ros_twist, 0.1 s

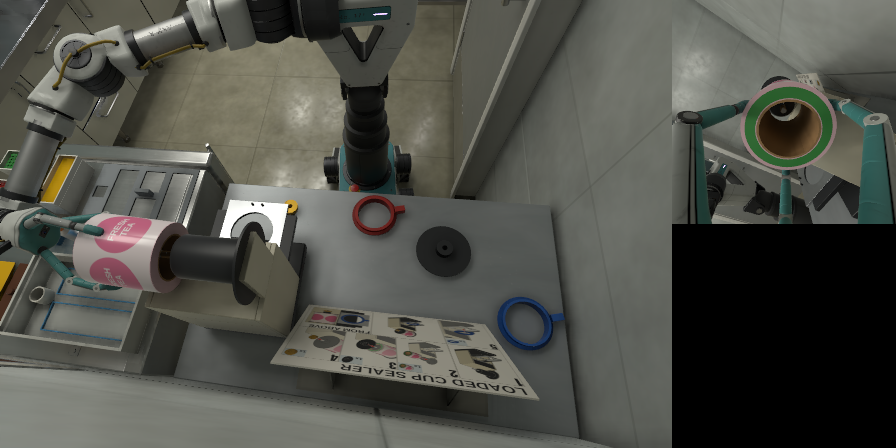R 588 -434 346, 17 98 -6, 2 -7 -100, 111, tips 0 -59 199, 57 38 200, -48 32 200. Base. Camera 801 -5 887, -41 -9 -91, -2 100 -9

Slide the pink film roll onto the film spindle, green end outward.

twist: {linear: {x: 0.008, y: 0.075, z: 0.002}, angular: {x: 0.13, y: 0.01, z: 0.04}}
gripper: {position: 0.096}
thumb: {thumb_x: 0.000, thumb_y: 0.000, thumb_z: 0.000}
index: {index_x: 0.000, index_y: 0.000, index_z: 0.000}
middle: {middle_x: 0.000, middle_y: 0.000, middle_z: 0.000}
cmd_vel: {linear: {x: 0.000, y: 0.000}, angular: {z: 0.00}}
